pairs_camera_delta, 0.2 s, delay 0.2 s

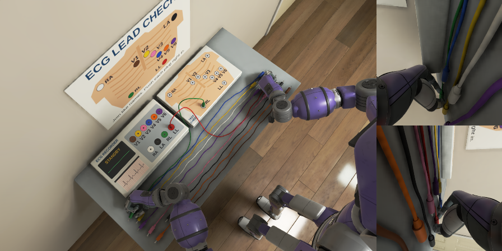R 370 -203 1146, 51 -46 73, -75 -65 12, 6, tips 15 31 124, 15 62 126, 6 43 74, -10 40 66. L -212 333 990, -46 81 36, 85 52 -8, 6, tips 14 -31 124, 16 -62 125, 6 -43 74, -10 -40 66. Base. Camera 1054, -1 -29 -96

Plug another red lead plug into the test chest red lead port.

R: position x=+0 y=+1 z=+1 rotation rx=-0.1 ry=-0.1 rz=+0.0 grip=-6 thumb thumb_x=+0 thumb_y=+4 thumb_z=+1 index index_x=+1 index_y=-7 index_z=+0 middle middle_x=+0 middle_y=-1 middle_z=-1 ring ring_x=+0 ring_y=+0 ring_z=-1 | L: position x=+0 y=+0 z=+1 grip=-6 thumb thumb_x=+1 thumb_y=-5 thumb_z=+0 index index_x=+0 index_y=+6 index_z=+0 middle middle_x=+0 middle_y=+0 middle_z=+0 ring ring_x=+0 ring_y=+0 ring_z=+0 | base forward=+0 left=+0 turn_left=+0.0
